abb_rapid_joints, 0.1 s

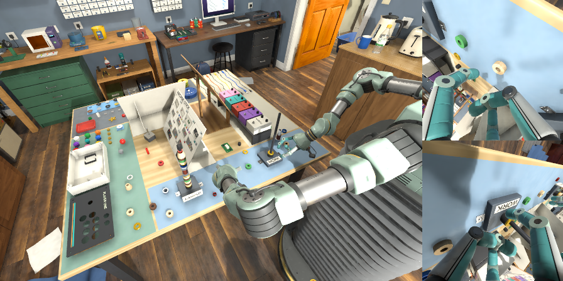R joints 80 7 -126 104 25 -40 91, 430 136 43, 29 62 -73, 31 67 68, 50, tips 0 29 102, 31 17 147, -31 18 147. L joints 20 82 -56 95 124 -25 -49, 437 466 54, 54 -37 -76, -62 44 -65, 51, tips 0 -29 101, 31 -18 146, -31 -18 146. Torso joints 417. Base. Camera -76 753 857, 66 -27 -70, -42 -90 -5
T_ROB_R: MoveAbsJ [79.5,7.1,-126.5,103.6,24.7,-40.1,91.1], vmax, fine, tool0;
T_ROB_R: g_MoveTo 50.3;
T_ROB_R: Set_thumb [0.0,28.8,101.9];
T_ROB_R: Set_index [30.5,17.4,147.3];
T_ROB_R: Set_middle [-30.6,17.9,147.0];
T_ROB_L: MoveAbsJ [20.3,82.3,-56.2,94.6,124.3,-24.8,-48.6], vmax, fine, tool0;
T_ROB_L: g_MoveTo 50.7;
T_ROB_L: Set_thumb [0.0,-28.6,101.5];
T_ROB_L: Set_index [30.9,-18.0,146.3];
T_ROB_L: Set_middle [-30.8,-17.9,146.2];
Set_torso [417.4];
Set_base [0.0,0.0,0.0];

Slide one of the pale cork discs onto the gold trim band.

T_ROB_R: Set_thumb [0.0,28.7,101.9];
T_ROB_R: Set_index [30.7,17.4,147.2];
T_ROB_R: Set_middle [-31.0,18.1,146.4];
T_ROB_L: MoveAbsJ [18.6,80.5,-55.4,92.7,126.4,-23.9,-52.6], vmax, fine, tool0;
T_ROB_L: g_MoveTo 51.2;
T_ROB_L: Set_thumb [0.0,-28.6,102.6];
T_ROB_L: Set_index [31.3,-18.1,146.4];
T_ROB_L: Set_middle [-30.3,-17.5,145.7];
